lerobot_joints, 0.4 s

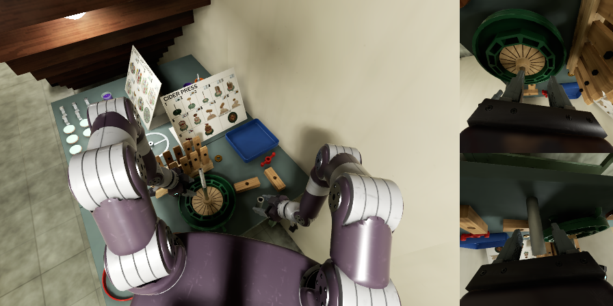R joints 0 64 46 84 -52 -53 -16, 381 -49 85, 33 63 -71, -88 47 1, 60. L joints 29 37 53 92 -79 -28 -17, 369 244 154, 28 -38 -88, 90 41 11, 49. Torso joints 890. Base. Camera 14 15 974, 55 11 -83, 19 -98 0
{"right_j1.pos": 0.1, "right_j2.pos": 64.1, "right_j3.pos": 46.4, "right_j4.pos": 83.8, "right_j5.pos": -51.8, "right_j6.pos": -52.9, "right_j7.pos": -15.5, "right_grip.pos": 64, "left_j1.pos": 29.3, "left_j2.pos": 37.3, "left_j3.pos": 52.9, "left_j4.pos": 91.6, "left_j5.pos": -79.4, "left_j6.pos": -28.2, "left_j7.pos": -17.3, "left_grip.pos": 52, "t1.pos": 889.8, "forward.pos": 0.0, "left.pos": 0.0, "turn_left.pos": 0.0}

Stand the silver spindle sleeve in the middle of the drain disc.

{"right_j1.pos": 0.0, "right_j2.pos": 66.0, "right_j3.pos": 46.1, "right_j4.pos": 82.1, "right_j5.pos": -51.5, "right_j6.pos": -52.7, "right_j7.pos": -15.6, "right_grip.pos": 64, "left_j1.pos": 22.3, "left_j2.pos": 27.0, "left_j3.pos": 59.9, "left_j4.pos": 89.5, "left_j5.pos": -62.6, "left_j6.pos": -18.3, "left_j7.pos": -28.0, "left_grip.pos": 36, "t1.pos": 893.3, "forward.pos": 0.1, "left.pos": 0.1, "turn_left.pos": 0.0}
